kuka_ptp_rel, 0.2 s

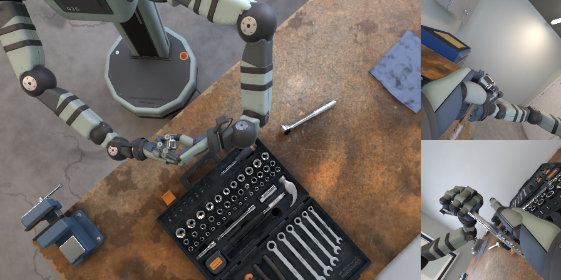R joints 68 -11 91 47 -16 -38 2, 483 291 168, -60 72 36, 76 65 -4, 0, tips 54 80 67, 19 68 88, 4 71 93, -11 66 89. L joints 126 58 16 81 -68 -50 35, 491 250 245, -38 -92 -5, -93 38 0, 0, tips 12 -40 101, 18 -45 104, 3 -45 104, -10 -40 101. Torso joints 724. Camera 568 378 984, -11 -1 -99, -6 100 0

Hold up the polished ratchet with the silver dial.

R: PTP_REL {A1 0.23, A2 -0.03, A3 -0.45, A4 2.37, A5 0.29, A6 2.33, A7 0.20}
L: PTP_REL {A1 -0.05, A2 0.00, A3 0.04, A4 -0.04, A5 -0.01, A6 -0.01, A7 0.02}
L: SET_index({index_x 0.3, index_y -0.7, index_z 1.2})
